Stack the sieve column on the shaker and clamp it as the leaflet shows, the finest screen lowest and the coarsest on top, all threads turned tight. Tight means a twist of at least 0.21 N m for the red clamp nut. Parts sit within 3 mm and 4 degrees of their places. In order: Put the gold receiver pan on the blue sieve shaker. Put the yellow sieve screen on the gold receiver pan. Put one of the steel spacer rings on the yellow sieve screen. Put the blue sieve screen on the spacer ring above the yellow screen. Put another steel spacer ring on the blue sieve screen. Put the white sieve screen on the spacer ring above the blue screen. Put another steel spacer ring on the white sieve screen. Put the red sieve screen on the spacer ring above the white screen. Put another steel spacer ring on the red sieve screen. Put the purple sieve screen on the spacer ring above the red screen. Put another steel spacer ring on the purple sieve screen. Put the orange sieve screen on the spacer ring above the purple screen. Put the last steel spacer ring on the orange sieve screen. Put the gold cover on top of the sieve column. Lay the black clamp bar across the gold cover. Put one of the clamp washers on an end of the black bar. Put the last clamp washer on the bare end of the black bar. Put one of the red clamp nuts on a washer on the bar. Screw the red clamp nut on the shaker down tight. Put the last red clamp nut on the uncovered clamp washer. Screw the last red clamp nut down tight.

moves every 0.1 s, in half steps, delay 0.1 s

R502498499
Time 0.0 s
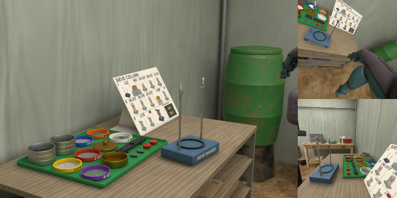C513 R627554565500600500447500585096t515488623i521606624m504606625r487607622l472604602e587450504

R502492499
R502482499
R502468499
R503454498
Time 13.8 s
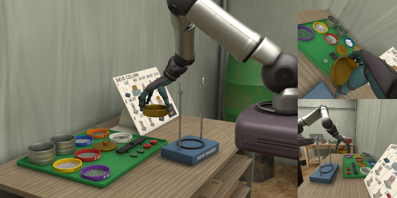C513 R509591600501600499405501532096t516489623i522599625m504600625r487596622l472591609e526489524

R627520513499538498500e508500524
R620538488499538498500e501506514
R610558470502538499500
R593582468502534499500
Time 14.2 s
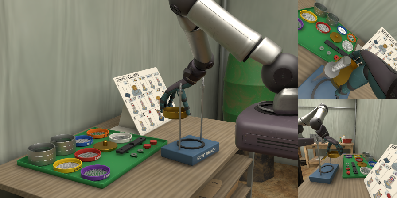C513 R526595601501600498413502549096t515489623i522599625m504600625r487596621l472591609e527489527

R575598474500528497500
R554600482499518498500e470572547
R536590491499512498500e472574543
R521570494
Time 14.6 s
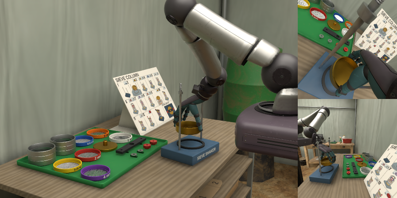C513 R538612597501600498421503562096t515489623i522599625m504600625r487596621l472591609e523499534

R510548497
R503526498
hold
hold
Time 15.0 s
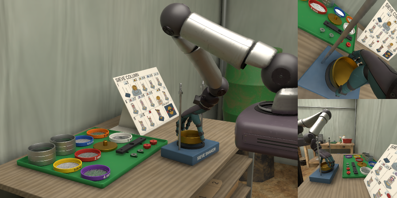C513 R539618596502600498422503563096t515489623i522599625m504600625r487596621l472591609e521505536

R502500499
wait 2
R503504498501500502500
R505508496
R505512496
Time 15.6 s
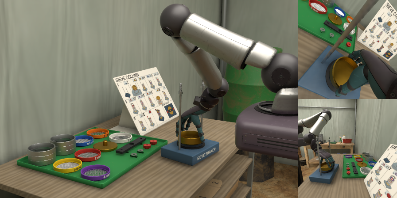C513 R539619596501600498422502563096t515489623i522599625m504600625r487596621l472591609e521505537

R503514498
R502514499
R502512499
R502508499t501551501i497469500r501493501
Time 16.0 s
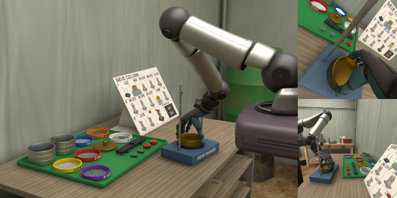C513 R539621596501600498422502563096t515489623i522599625m504600625r487596621l472591609e520507538

Rt500539504i498477501m501486500r501495501
R502504499t500513503i499492501m501495500r500498500
Rt500499499i501501500m500501500r500501500l500501500
Rt500498498i500503500m500503500r500503500l500503499
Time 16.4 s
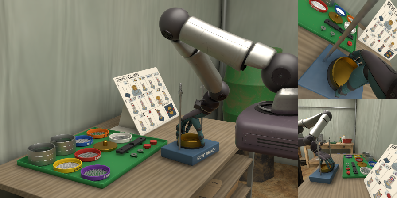C513 R539622596501600498422502563096t515487622i522600624m504601625r487596621l472591608e520508538

Rt500496497i500505500m500505500r500505500l500505498
Rt498491495i500513495m500512497r500516497l500513493
Rt500493496i500511495m500509497r500514497l500515492
Rt500499500i500505497l500512493
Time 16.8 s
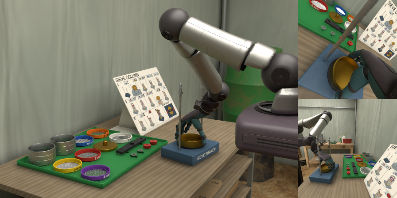C513 R539622596501600498422502563096t514479618i522612621m504612623r487611620l472602603e520508538

Rt503503502r500502499
Ri499498501
Rt500501501l500501499
hold
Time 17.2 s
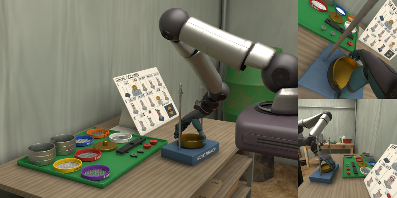C513 R539622596501600498422502563096t517482620i521612621m504612622r487613619l472609599e520508538

Rl500501499
Rl499503498
hold
hold
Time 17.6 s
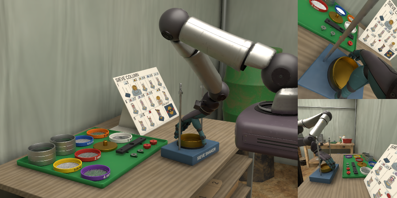C513 R539622596501600498422502563096t516482620i521611621m504612622r487613619l472609599e520508538

Re526470521
R503500500e552444543
Re577424560
Rl500499500e591422565
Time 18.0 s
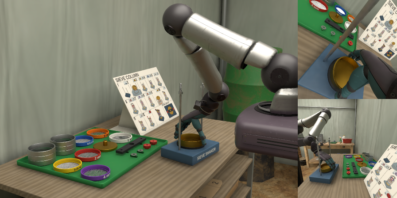C513 R539622596501600498422502563096t516482620i521611621m504613622r487613619l472610598e523504541

Re595426564
Rl500501499e601436562
Rl500502498e601444559
Re602454556
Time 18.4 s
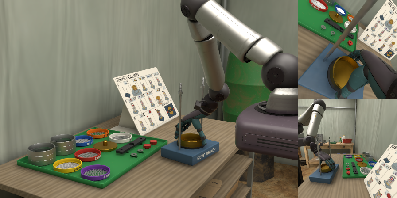C513 R540622596501600498422502563096t516482620i521611621m504613622r487613619l473607600e541491553

Re601462552
Re601470549
Rl499502498e599478546
Re597484543
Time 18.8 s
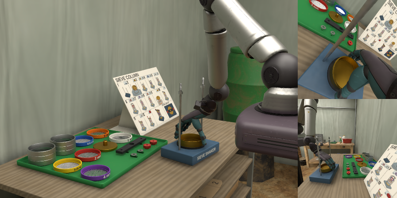C513 R540622596501600498422502563096t516482620i521611621m504613622r487613619l473606601e557485561

Re594490540
Re593496538
R502496499e587498533
R502484499l499502498e569490516
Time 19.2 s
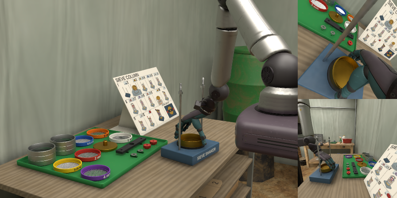C513 R540622596501600498422502563096t516482620i521611621m504613622r487613619l473606601e572484567

R500466497e552476493
R498434497
R494404495
R491378492500502500500
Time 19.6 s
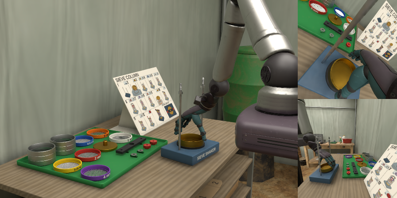C513 R539614596501600498422502563096t516482620i521611621m504613622r487613619l473605602e580478564

R485364486500504500500
R478358481500506500500
R474358475500508500500
R465364463500510500500
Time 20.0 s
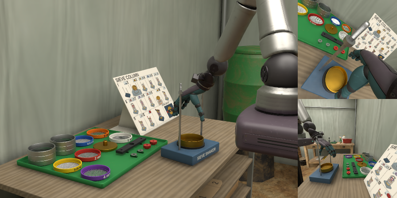C513 R536595594501600498424502565096t516482620i521611621m504613622r487613619l473605602e589468552

R455372453502510499500
R436398441502510499500
R419426435500508500500
R411462437500508500500e443482443
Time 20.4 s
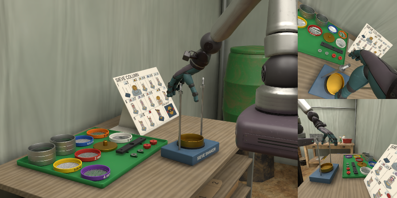C513 R527574586501600499428502569096t516482620i521611621m504613622r487613619l473605602e595458532

R411486447500508503500e433494467
R412506456501508502500e429502488
R402522458501508502500e416510505
R389536458501510502500
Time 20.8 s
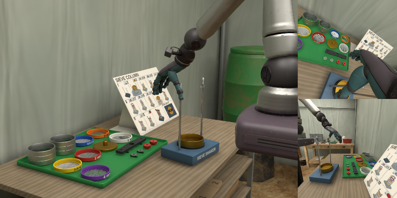C513 R512574578501600499431501572096t516482620i521611621m504613622r487613619l473605602e584457529

R377548459501510502500
R371556461501510502500
R371562464501510502500
R372564468501512502500
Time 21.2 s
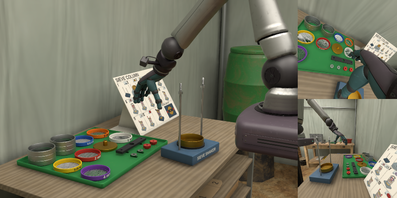C513 R495581572501600499434501575096t516482620i521611621m504613622r487613619l473605602e571461532

R373566470501512502500
R374568472501510502500
R377570472501510502500e391584524
R377572472501510502500
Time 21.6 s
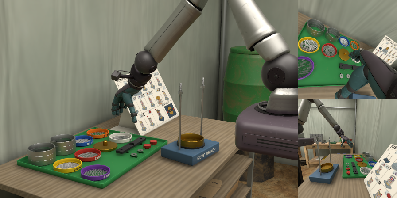C513 R472594567501600499439501580096t516482620i521611621m504613622r487613619l473605602e548474538

R376574475501510502500
R376576475501510502500
R378576476501510502500
R380578477501510502500
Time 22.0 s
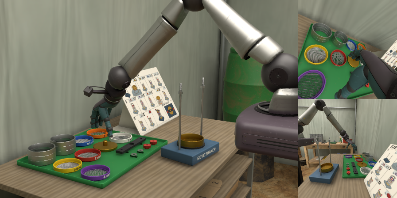C513 R452606563500600500444500583096t516482620i521611621m504613622r487613619l473605602e532490539

R382578478501510502500
R387578479
R400572482
R418564487e448618491
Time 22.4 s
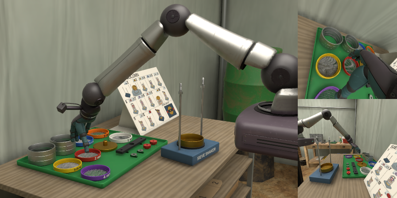C513 R433618560500600500448500585096t516482620i521611621m504613622r487613619l473605602e519510537

R441550491501502502500
R462538496
R480522497
hold
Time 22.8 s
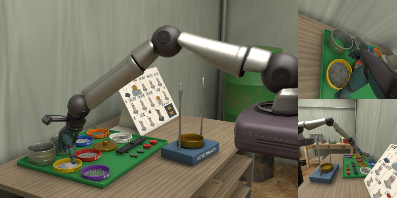C513 R425626559500600501448500586096t516482620i521611621m504613622r487613619l473605602e514522535

R498502501498500501500
hold
hold
hold
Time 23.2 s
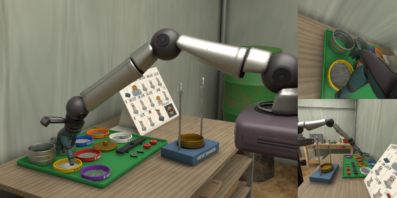C513 R424626559500600500448500586096t516482620i521611621m504613622r487613619l473605602e514523535

R503504500
R504512499
R504524499
R504532499
R504532499
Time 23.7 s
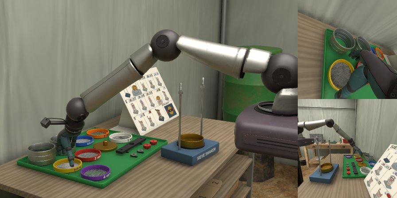C513 R424628559500600500448500586096t516482620i521611621m504613622r487613619l473605602e514524535

R503526500t500504502i500495503m500494503r500493503l499495503
R503518500t499513504i500489504m500487503r500487503l500490506
R503510500i500487504m500488503r500488502l500490505
R503506500t500509502i500490502m500489501r500488501l500490504
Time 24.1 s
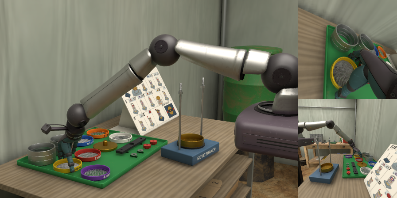C513 R425633559500600500448500586096t515487622i521606624m504606625r487606621l472599605e513528535

R503506500t500502501m500498501r500495500l500501500
Rt501522503i500485503m500494500
R504504499t501541501i499477503m500490500
R504496499t502547500i499474503m501488500
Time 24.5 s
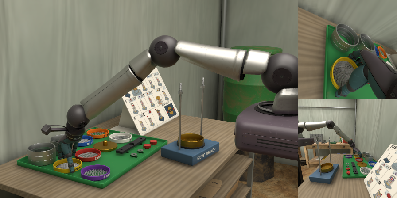C513 R424633559500600500448500586096t515489623i521601625m504601625r487597621l472596607e513528535

R504486499t502548500i499470501m501481499r501492501l500499501
R503468500t502550501i499466500l500495502
R503450500
R503448500t501553501i499469500
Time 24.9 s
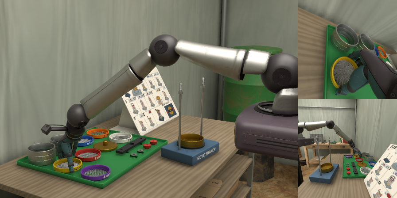C513 R425632558500600500448500586095t516490623i521600625m504600625r487595622l473594608e513527535

R503458500
R503474500
hold
R503492500
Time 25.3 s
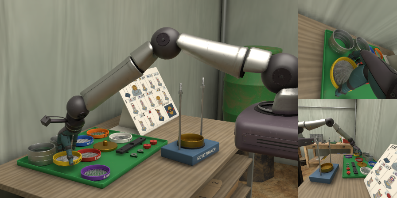C513 R425625558500600500448500586096t516489623i522599625m504600625r487595622l473590609e514522535

hold
hold
Rt500553500r501495500
R504496502
R512490506
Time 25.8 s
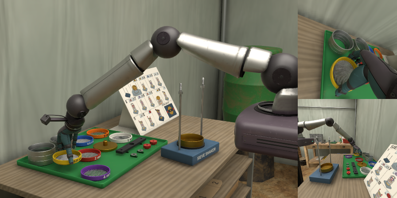C513 R425624558500600500448500586095t516489623i522599625m504600625r487595622l473590609e514521535

R525482514
R550470527e526448525
R574458539500498500500e539426533
R595448551500496500500e553408538
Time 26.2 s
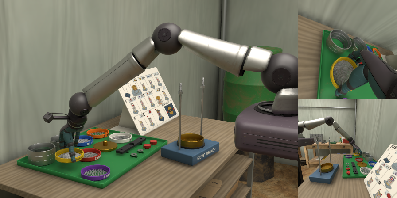C513 R429622561500600500448500586095t516489624i522599625m504600625r487595622l473590609e518514538

R607442557500494500500e565400537
R614440560499494498500
R617440560499492498500
R620440560499492498500
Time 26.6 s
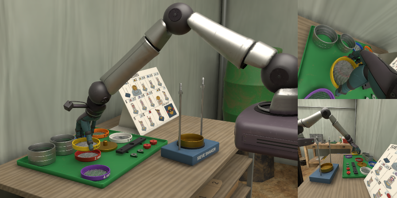C513 R445613570500600500446500584095t516489624i522599625m504600625r487595622l473590609e528498543

R621440562499492498500t499552500r501494500
R621442562499492498500
R621444562499492498500e590428520
R623444561500490500500e590432517
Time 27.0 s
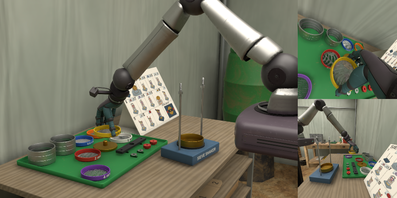C513 R464604580500600500442501581095t516489623i522599625m504600625r488595621l473590609e541484546

R621446559500490500500
R623448558499490498500
R623450558499492498500
R626452558497492500500
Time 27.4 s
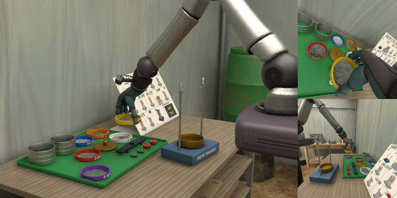C513 R483595589501600499438501578095t515489623i522599625m504600625r488595621l473590609e556474547

R626456556498492501500
R631466552500492500500
R632476546500492500500
R635496534499492498500
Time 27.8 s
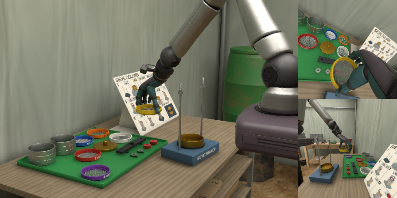C513 R503589598500600499434501575095t515489623i522599625m504600625r488595621l473590609e571468548

R633516518499490498500
R624538500499490498500
R611548485
R596562476500494500500
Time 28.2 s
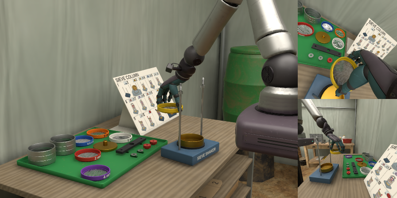C513 R523592601501600498430503572095t515489623i522599625m504600625r488595621l473590609e573466545

R588576474
R576586478502496499500
R555588484
R534576489
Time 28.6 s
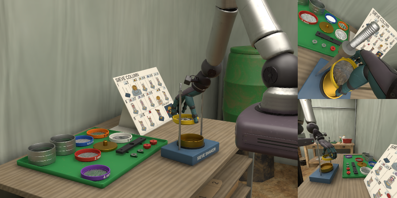C513 R536604598501600498428502570095t515489623i522599625m504600625r488595621l473590609e563472549

R518558494
R509538496t500552501i497470500m502482500r501493501
hold
hold
